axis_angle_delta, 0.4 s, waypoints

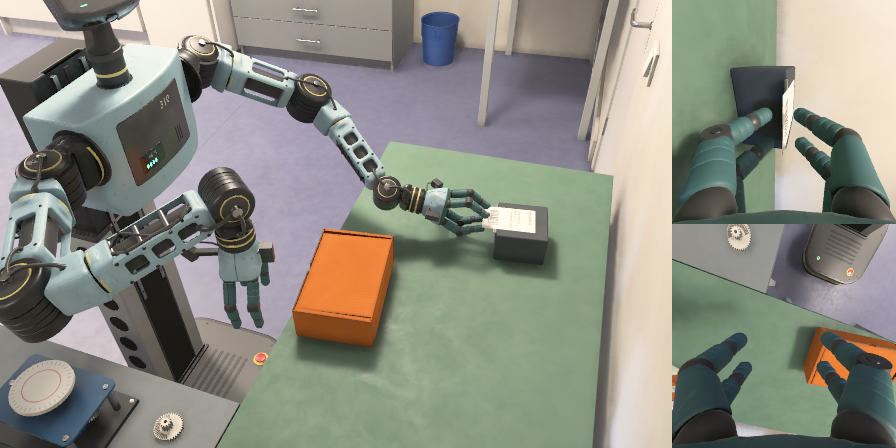R 442 -251 1031, 0 0 -100, -35 94 0, 76, tips 18 -46 131, 19 46 131, -19 46 131, -19 -46 131. L 742 255 877, 98 12 -17, 17 2 99, 21, tips 19 17 131, 19 -20 131, -19 -19 131, -19 21 131. Base. Camera 868 -804 1770, -32 69 -65, 93 37 -7

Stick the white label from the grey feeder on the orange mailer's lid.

right position: 0.0 0.0 0.0; rotation: 0.49 -0.23 0.84 0.3; thumb: 0.0 0.0 0.0; index: 0.0 -0.1 0.0; middle: 0.0 -0.1 0.0; ring: 0.0 0.0 0.0
left position: 1.1 0.2 -0.2; rotation: 0.32 0.70 -0.64 0.6; gripper: 0.5; thumb: 0.0 -1.0 0.0; index: 0.0 0.8 0.0; middle: 0.0 0.9 0.0; ring: 0.0 -0.8 0.0
base: 0.0 0.0 0.0
